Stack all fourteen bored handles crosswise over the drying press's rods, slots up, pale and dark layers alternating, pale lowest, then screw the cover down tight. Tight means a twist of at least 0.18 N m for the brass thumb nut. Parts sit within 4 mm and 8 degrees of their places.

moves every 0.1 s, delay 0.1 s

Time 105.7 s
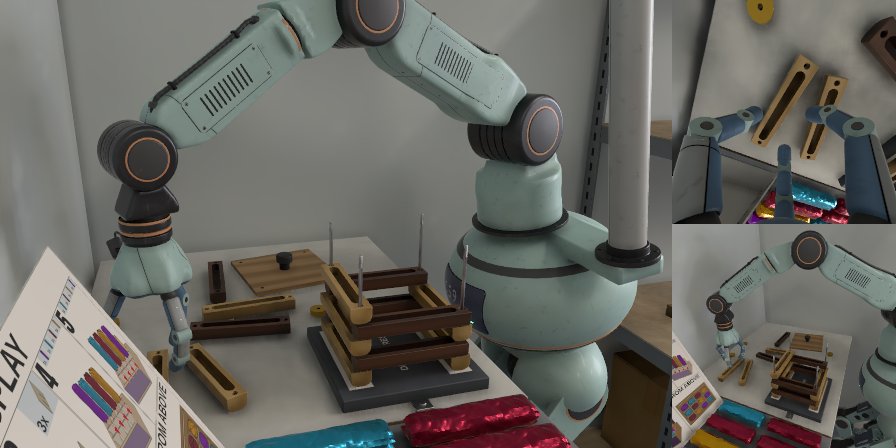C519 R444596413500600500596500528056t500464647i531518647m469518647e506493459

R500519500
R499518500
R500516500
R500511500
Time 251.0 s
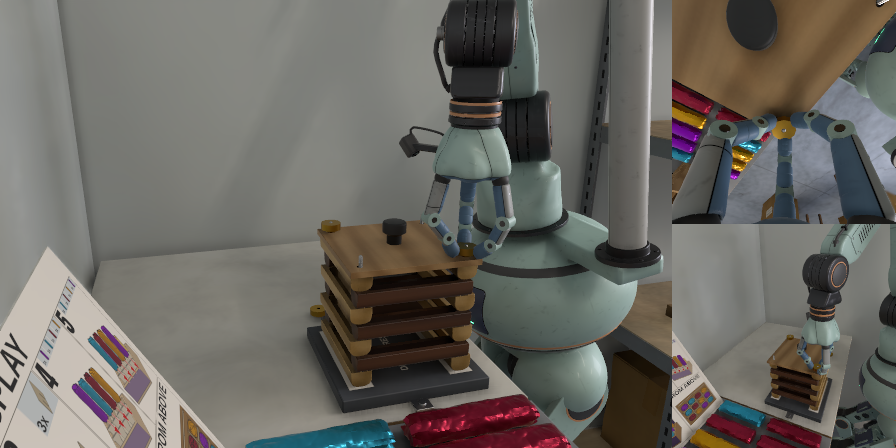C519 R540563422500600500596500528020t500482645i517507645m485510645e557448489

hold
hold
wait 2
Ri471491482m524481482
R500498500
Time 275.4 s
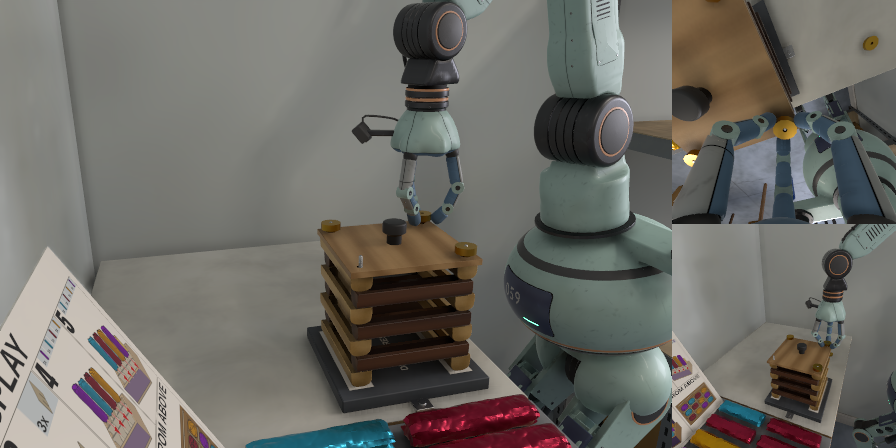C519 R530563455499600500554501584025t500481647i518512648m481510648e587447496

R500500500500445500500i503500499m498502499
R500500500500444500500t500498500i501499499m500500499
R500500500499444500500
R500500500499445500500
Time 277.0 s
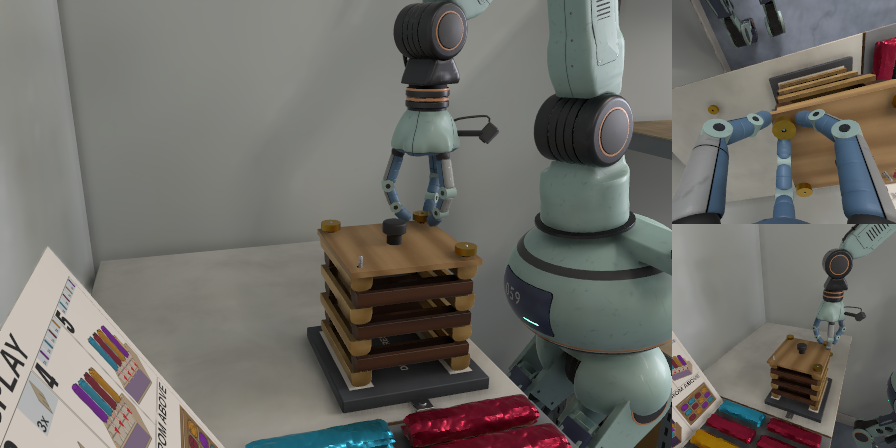C519 R530563455500600499462499407032t500476647i520512647m479512647e587447496

R500500500500444500500
R500500500500444500500
R500500500500444500500
R500500500500443500500
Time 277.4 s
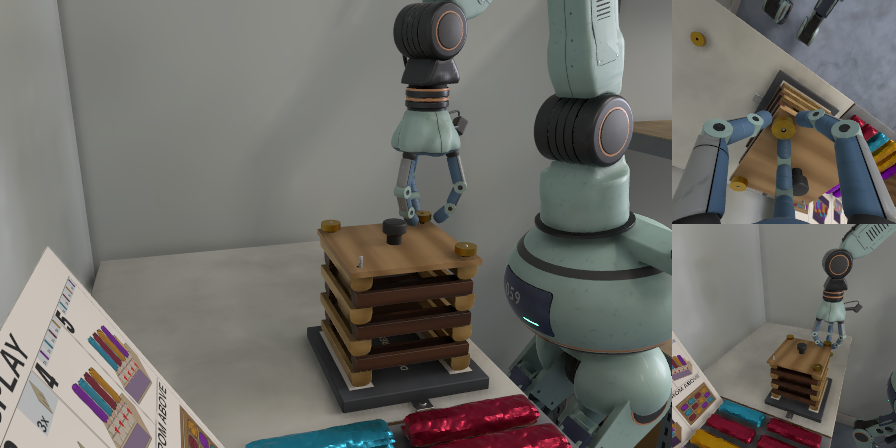C519 R530563455500600500543500410032t500476647i520512647m479512647e587447496

R500500500499444500500
R500500500499445500500
R500500500500444501500
R500500500500445501500
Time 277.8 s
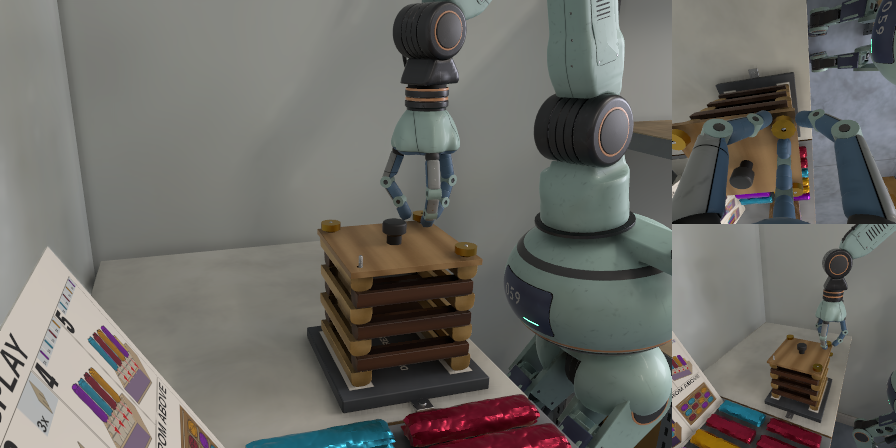C519 R530563455500600499593500463032t500476647i520512647m479512647e587447496

R500500500500449500500
R500500500500468500500
R500500500500488500500
hold
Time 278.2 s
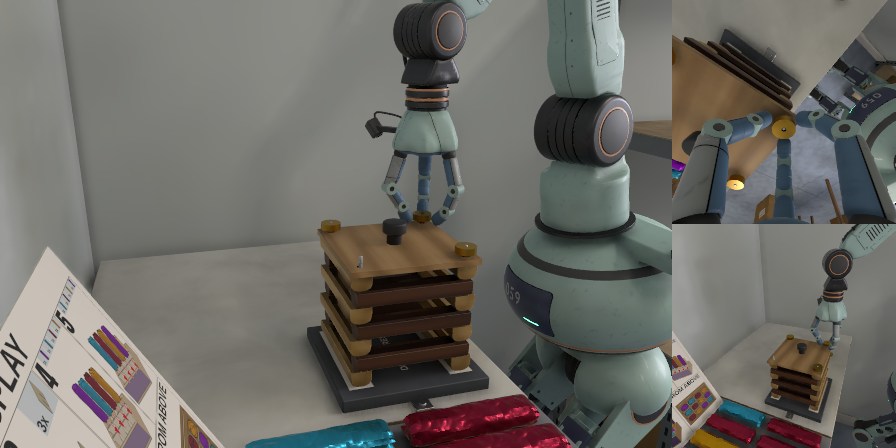C519 R530563455500600499592501539032t500476647i520512647m479512647e587447496

hold
Rt500505500i495497500m505497500
R500501500
Rt500505500i495497500m505497500
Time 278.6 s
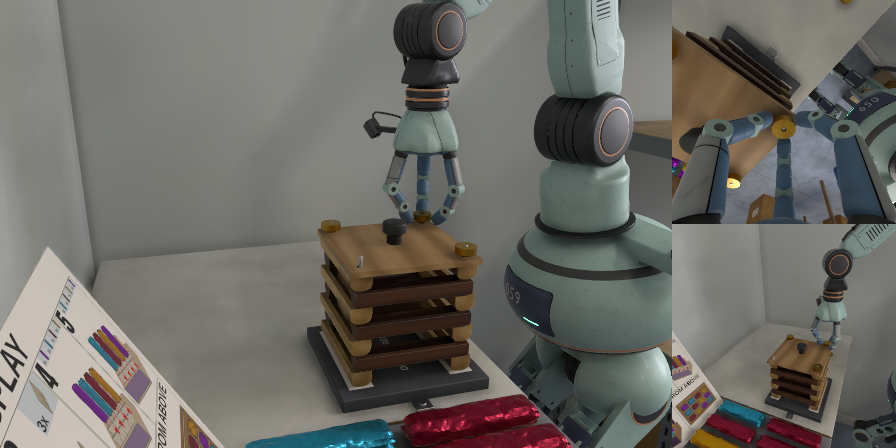C519 R530563455500600499591501541028t500478647i519511647m481511647e587447496

Rt500505500i499499499m504497499
Rt500506497i491494495m509495495
Rt500512494i483490490m516491491
Rt500515492i478487488m520488488
Rt500515492
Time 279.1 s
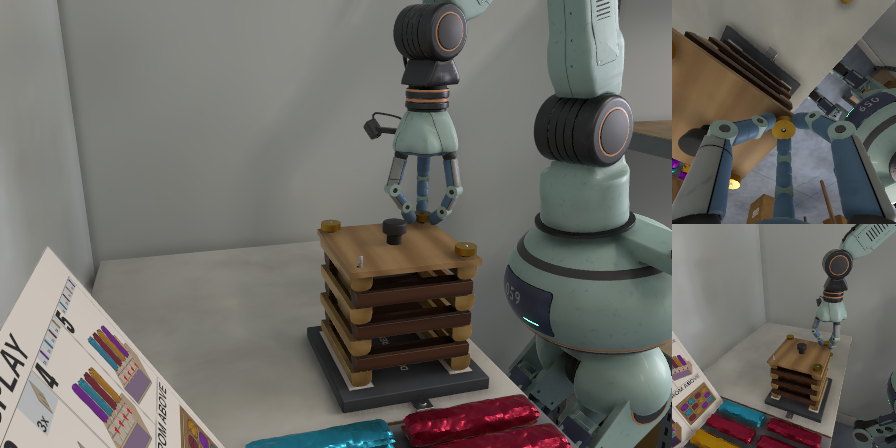C519 R530563455500600499591501541021t500481646i516510646m484509646e587447496

R500500500500505500500t500515492i480487488m519489488
R500500500500524500500
R500500500500544500500
R499499500500553500500
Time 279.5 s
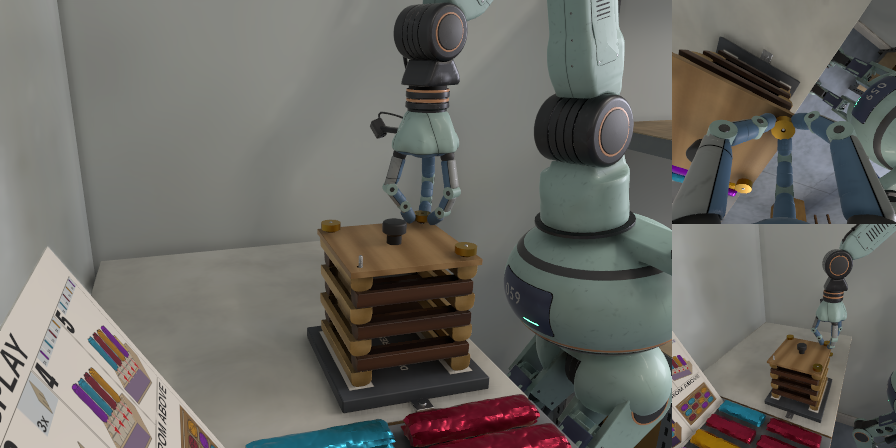C519 R530563455500600499599501517020t500481646i516509646m485510646e587447496

R499499500500555500500t500518491i477487485m521486486
R500500500500556500500t500520490i474485483m523484484
R500500500500556500500t500522488i472484480m525483481
R500499500500556500500
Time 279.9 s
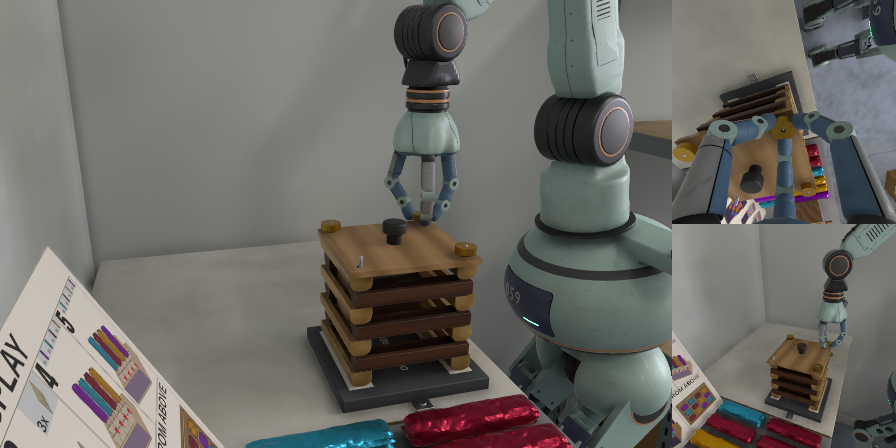C519 R530563455499600499579500439020t500481646i516509646m486510646e587447496

R500499501500556500500
R500499501500557500500m525483482
R500499501500555499500
R500499501500555499500
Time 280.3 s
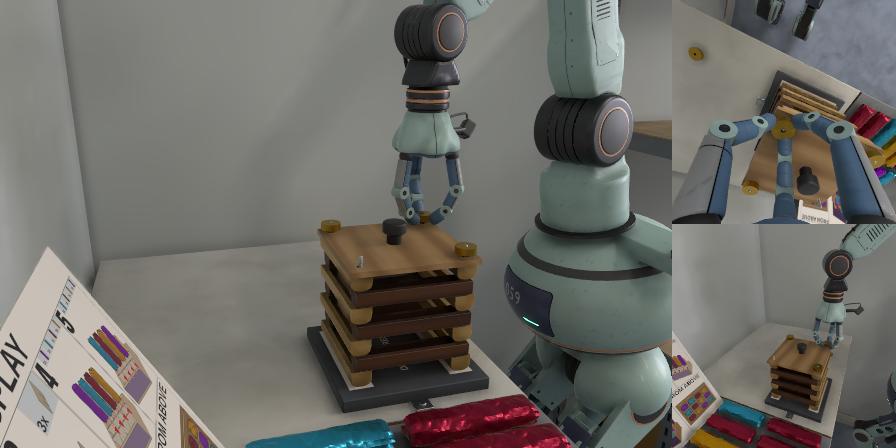C519 R530563455499600499508499400020t500481646i515509646m486510646e587447496

R500499501500555500500
R501499501500556500500
R501499500500556500500
R501499500500556500500
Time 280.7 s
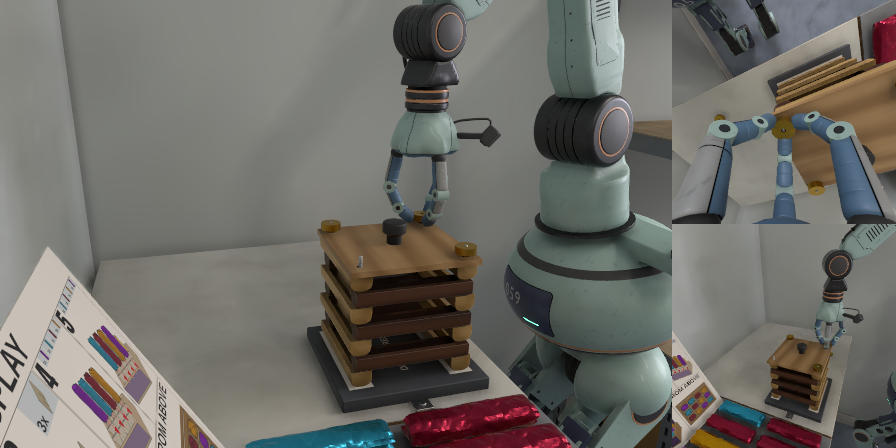C519 R530563455499600499431499427020t500482646i515510646m486510646e587447496

R501499500500555500500
R501499500500556499500
R501499500500556499500i473483481m524482482
R501499500500556500500
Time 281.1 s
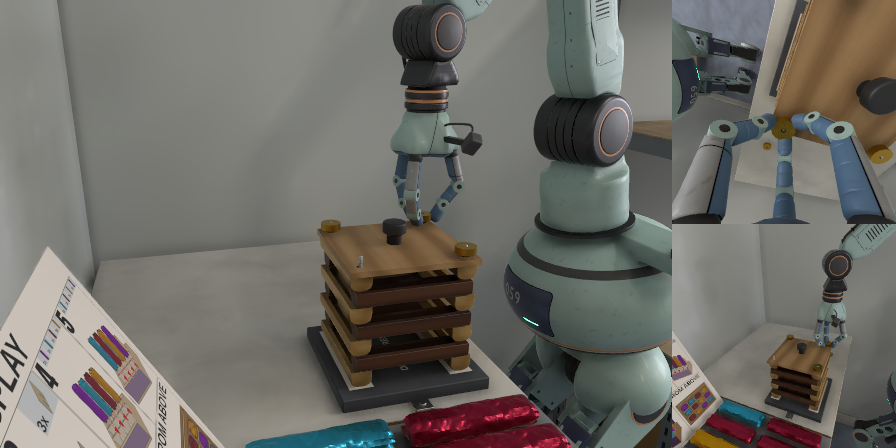C519 R530563455500600499400500502020t500481646i515510646m485510646e587447495

R501499500500556500500
R501499500500555500500
R501499499500556500500
R501499499500555500500
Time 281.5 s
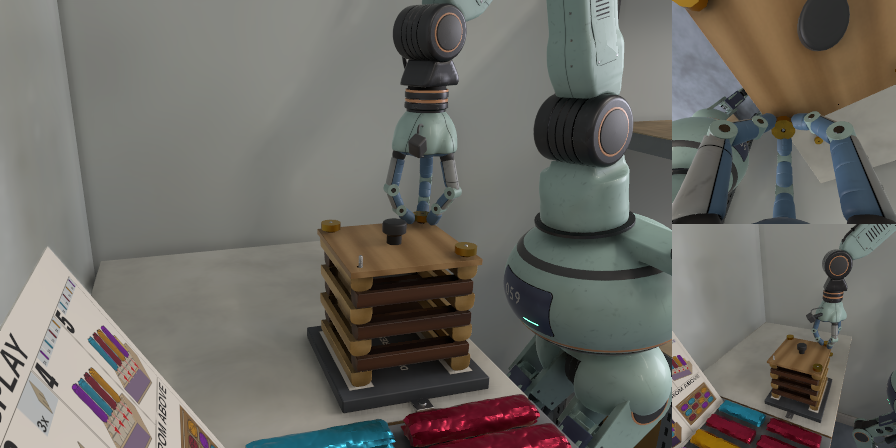C519 R530563456499600499427500568020t500481646i515509646m485509646e587447496

R501499499500556500500
R501499499500556500500
R500499499500555500500
R500499499500556500500
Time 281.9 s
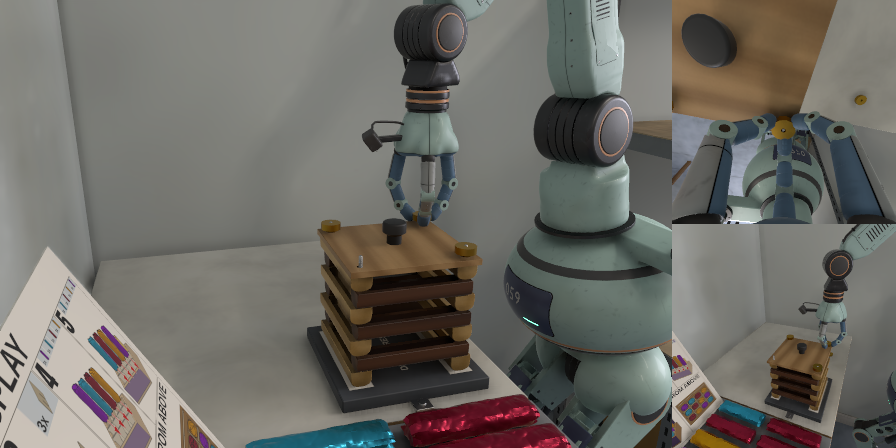C519 R530563456499600499511501599020t500481646i515509646m485509646e587447496

R500499499500552500500
R500499499500533500500
R500499499500512500500
hold
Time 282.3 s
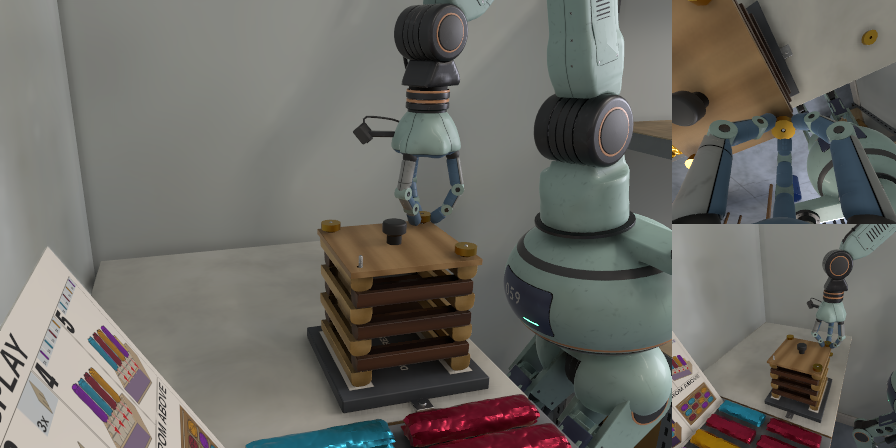C519 R530563456499600500566501575020t500481646i515509646m485509646e587447496

Ri474482480m524481482
Rt500517492i479486487m519486488
R499499499t500506498i492495497m507495497
R499499499499496500500t500499500i501501500m499501500
R499499499499478500500t500497500i502502500m497501500
R499500499500458500500t500497499i502501499m498501499
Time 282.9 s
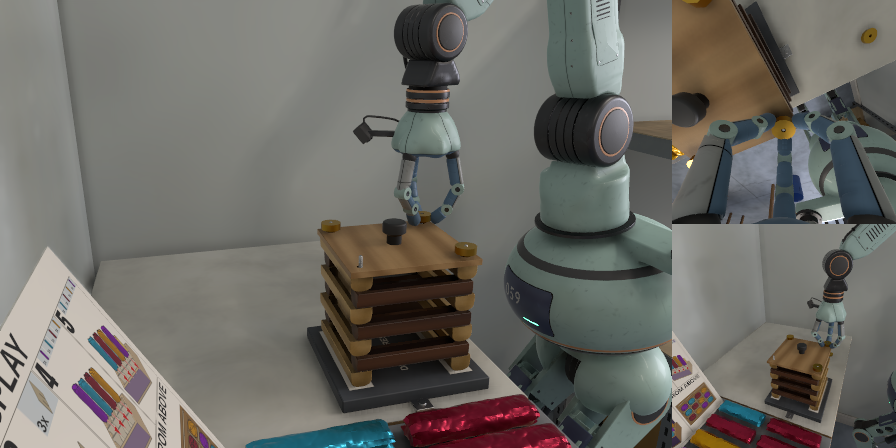C519 R530563455499600499565501576022t500481646i517510647m485510647e587447496

R499500499500449500500
R500500500500448500500t500499500
R500500501500448500500t500501500
R500500500500448500500t500501500
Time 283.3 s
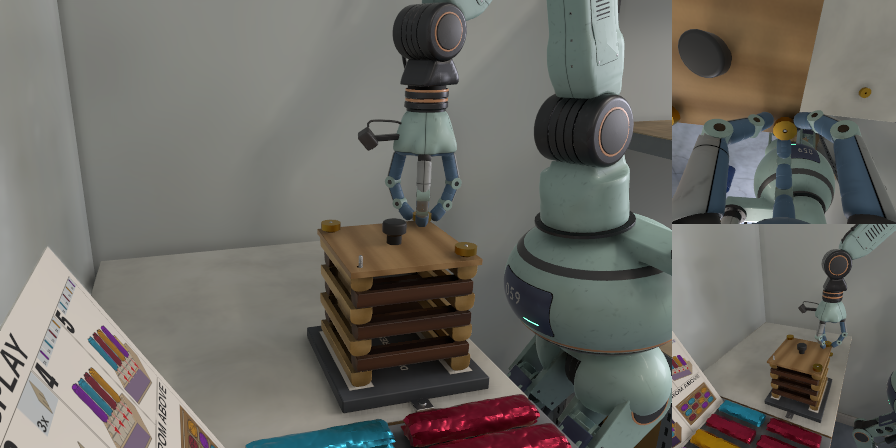C519 R530563455500600499502501600028t500478645i518511646m481511646e587447495

R500500500500448500500
R500500500500448500500
R500500500500448500500
R500500500500448500500m501500500
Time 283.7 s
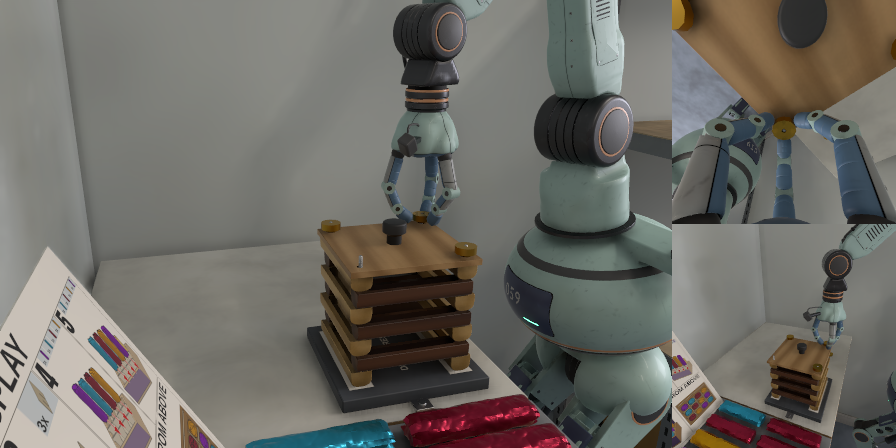C519 R530563455499600500431500572027t500479645i519511646m481511646e587447495

R500500500499447500500
R500500500499448500500
R500500500500448500500
R500500500500448500500
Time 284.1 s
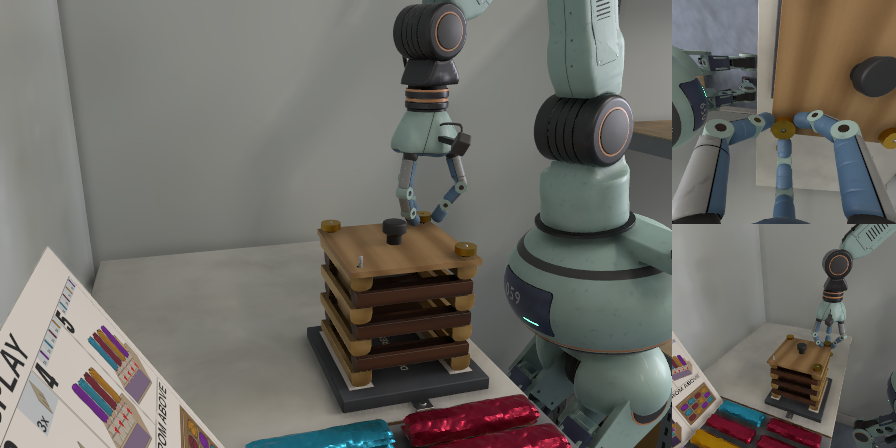C519 R530563455499600499400499502027t500479645i519511646m482511646e587447496

R500500500500448500500t500499500i502501500m499501500
R500500500500448500500m498501500
R500500500500447500500t500499500
R500500500500448500500t500499501
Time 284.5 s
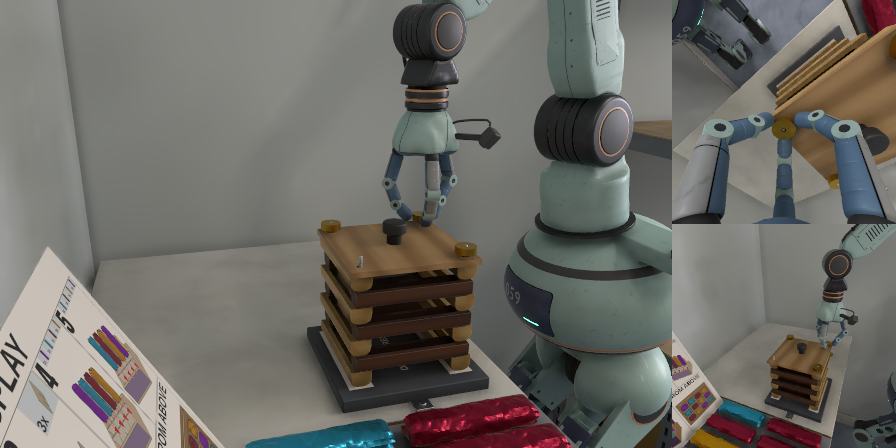C519 R530563455500600499427499431029t500478645i520512646m481512646e587447495

R500500500500448501500t500499501
R500500500500447501500t500499501
R500500500500448500500
R500500500500448500500
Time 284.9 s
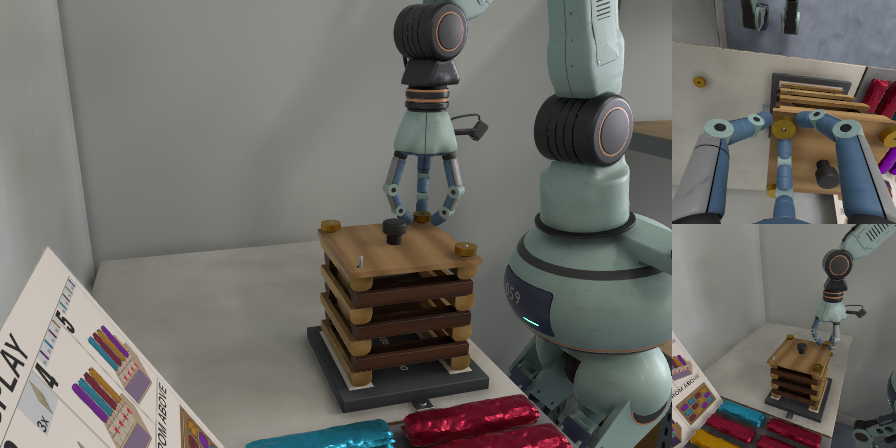C519 R530563455499600499498499400031t500477646i520512646m480512646e587447496

R500500500500448500500
R500500500500448500500m499500501
R500500500500448500500
R500500500500448500500
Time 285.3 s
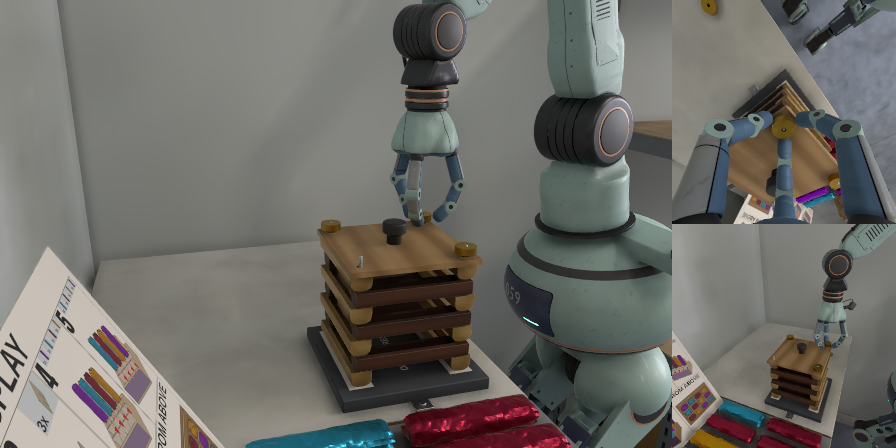C519 R530563455500600499569500427031t500476647i520512646m480512646e587447495

R500500500500448500500
R500500500500447501500
R500500500500447501500
R500500500500452500500
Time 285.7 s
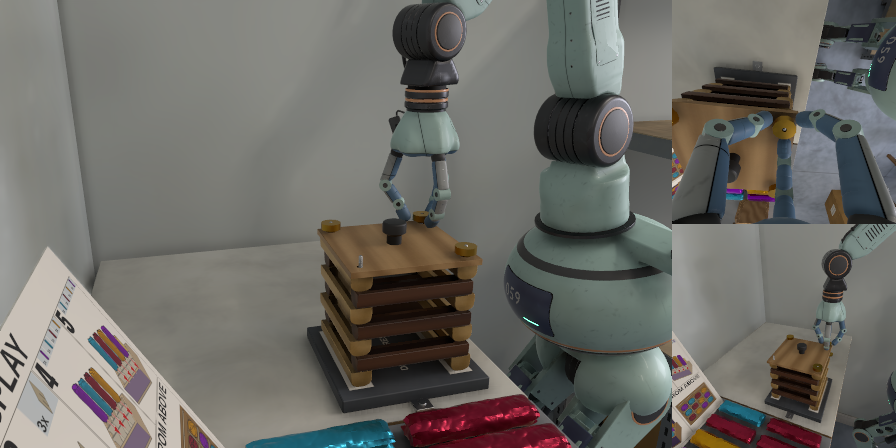C519 R530563455499600500600501497032t500476647i520512646m479513647e587447495

R500500500500470500500
R500500500500489500500
R500500500
hold
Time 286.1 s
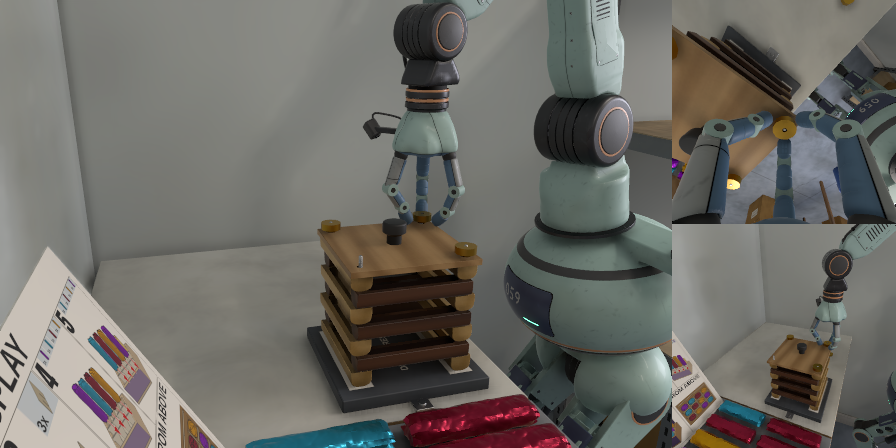C519 R530563455499600500591501542032t500476647i520512646m479512647e587447496

Rt500505500i497498501m505497500
hold
R500500500500501500500t500505500i496498500
Rt500501500i495497500m504497500
R500500500500505500500t500505498i493496497m507496497
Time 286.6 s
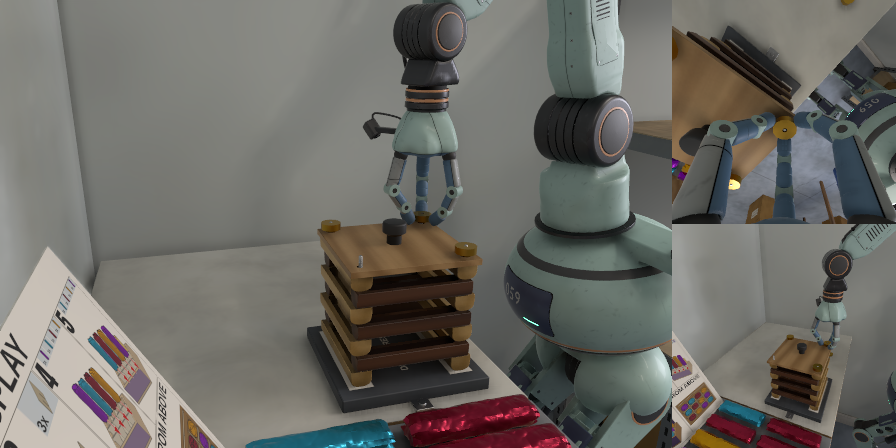C519 R530563455499600500591501541025t500480647i518511647m483510647e587447495

R500500500500524500500t500514493i483490490m518489489
R500500500500544500500t500522488i474485482m527484481
R500500500500554500500t500517492i480489488m520488487
R500499500500556500500t500518491i477489486m521487486
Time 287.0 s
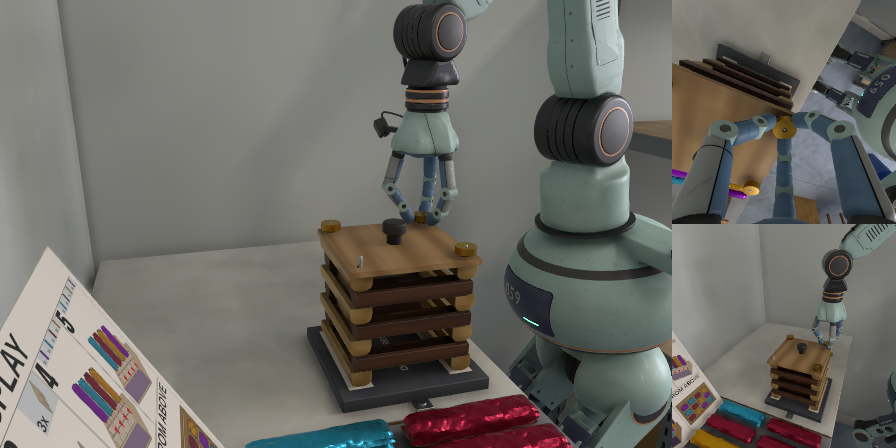C519 R530563455499600500598501518021t500481646i517509647m485509647e587447495

R500499500500556500500t500520489i474488483m524485483
R500499500500556500500t500522488i472487481m526483481
R500499500500555500500
R500499499500556500500
